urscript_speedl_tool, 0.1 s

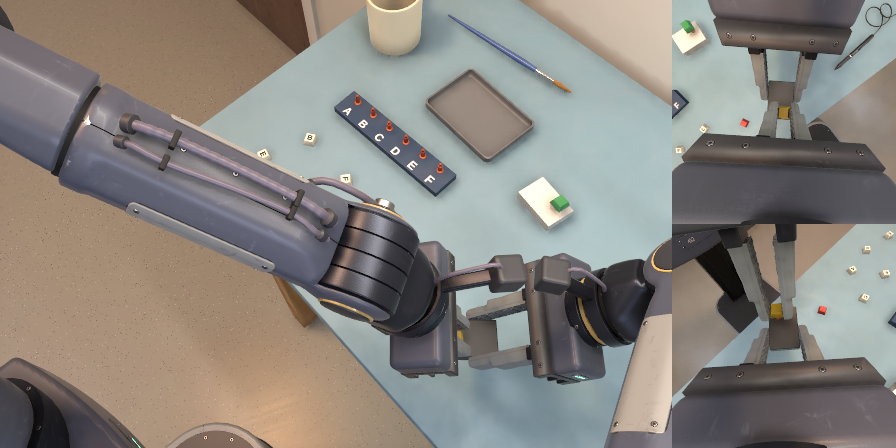R 86 677 189, -71 71 3, 4 0 100, 40. L 58 648 184, 37 93 1, -5 3 -100, 16. Camera 1573, -9 90 44, 100 10 0

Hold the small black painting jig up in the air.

speedl(in_tool([0.000, 0.000, 0.000, 0.00, 0.00, 0.00]), a=5) # right
rq_move(255) # right
speedl(in_tool([0.000, 0.000, 0.000, 0.00, 0.00, 0.00]), a=5) # left
rq_move(125) # left
